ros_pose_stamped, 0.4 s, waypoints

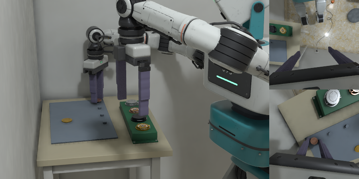R 327 -615 826, 0 0 -100, 73 68 0, 42. L 440 -16 1013, 0 0 -100, 0 100 0, 128. Base. Camera 902 1015 1414, -39 -87 -31, -91 42 -1
right_pose: {position: {x: 0.3271, y: -0.6146, z: 0.8255}, orientation: {x: -0.399, y: -0.917, z: 0.001, w: 0.001}}
right_gripper: {position: 0.0422}
left_pose: {position: {x: 0.4403, y: -0.0158, z: 1.0131}, orientation: {x: -0.001, y: 1.000, z: 0.000, w: 0.000}}
left_gripper: {position: 0.1280}
base: {forward: 0.0000, left: 0.0000, turn_left: 0.000}

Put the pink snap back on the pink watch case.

right_pose: {position: {x: 0.3269, y: -0.6145, z: 0.8259}, orientation: {x: -0.399, y: -0.917, z: 0.001, w: 0.001}}
right_gripper: {position: 0.0302}
left_pose: {position: {x: 0.4404, y: -0.0158, z: 1.0131}, orientation: {x: -0.001, y: 1.000, z: 0.000, w: 0.000}}
